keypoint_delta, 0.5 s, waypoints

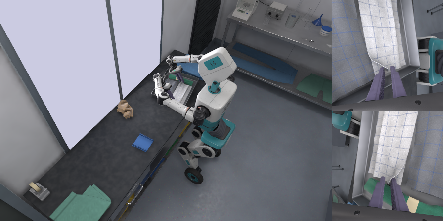R 247 1598 1652, 52 81 -28, -75 59 30, 16. L 143 1594 1421, 55 81 -20, 73 -59 -36, 16. Base. Camera 1639, 4 78 62, 100 -6 0

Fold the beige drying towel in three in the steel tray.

R489491506499501500499501500 L488490505499503501499502501
